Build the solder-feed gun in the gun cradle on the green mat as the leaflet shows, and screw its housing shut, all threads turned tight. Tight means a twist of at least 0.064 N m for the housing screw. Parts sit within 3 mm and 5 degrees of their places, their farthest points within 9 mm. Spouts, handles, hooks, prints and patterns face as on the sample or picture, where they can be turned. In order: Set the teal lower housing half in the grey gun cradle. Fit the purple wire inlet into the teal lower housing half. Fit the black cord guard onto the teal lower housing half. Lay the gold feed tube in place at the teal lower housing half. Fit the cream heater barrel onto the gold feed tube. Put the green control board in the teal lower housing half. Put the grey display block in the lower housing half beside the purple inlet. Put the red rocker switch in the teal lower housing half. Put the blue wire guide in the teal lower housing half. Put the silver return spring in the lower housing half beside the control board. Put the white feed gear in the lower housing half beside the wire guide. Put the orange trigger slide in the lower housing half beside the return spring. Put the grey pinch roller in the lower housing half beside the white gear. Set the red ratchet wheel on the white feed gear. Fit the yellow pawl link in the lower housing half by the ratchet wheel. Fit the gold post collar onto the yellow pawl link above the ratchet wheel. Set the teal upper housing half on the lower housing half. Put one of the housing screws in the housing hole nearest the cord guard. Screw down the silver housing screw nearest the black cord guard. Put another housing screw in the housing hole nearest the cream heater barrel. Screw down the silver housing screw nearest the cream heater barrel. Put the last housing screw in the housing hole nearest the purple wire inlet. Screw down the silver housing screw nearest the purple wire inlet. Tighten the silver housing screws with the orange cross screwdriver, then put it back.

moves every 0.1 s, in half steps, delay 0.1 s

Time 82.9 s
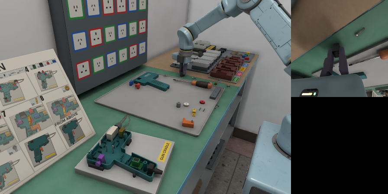C527 R546597504501600501559501419014e593506450

R500480500
R499454496500502500500
R490424483500508500500
R479410463500516500500e502448459
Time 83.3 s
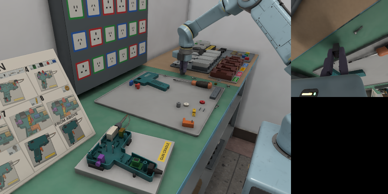C527 R546588503501600501557501418014e594501447

R462432432500530500500
R449466404500542500500
R438490389500552500500
R437498386500558500500
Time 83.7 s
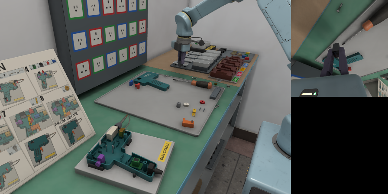C527 R535578484500600502531501405014e589489435

R439502387500560500500
R437502386500560500500
R438500389500560500500
R437500386498560499500
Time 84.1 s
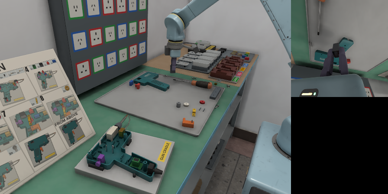C527 R524579462500600502492502400014e579483421

R437500386500560500500
R437500386500562500500
R437500388499560502500
R438500389499560502500
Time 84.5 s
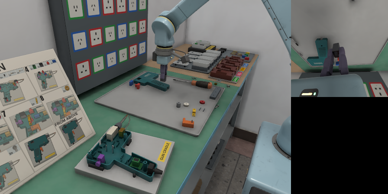C527 R511579437500600501450501414014e569480407

R438500384500560500500
R437502386500560500500e458504441
R438502389500560500500
R438500389500560500500
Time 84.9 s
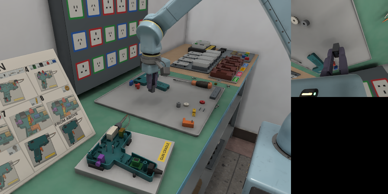C527 R497579413500600501417501444014e560480393

R437500386500562500500
R438500389499560502500
R438502389498560501500
R437500386500560500500
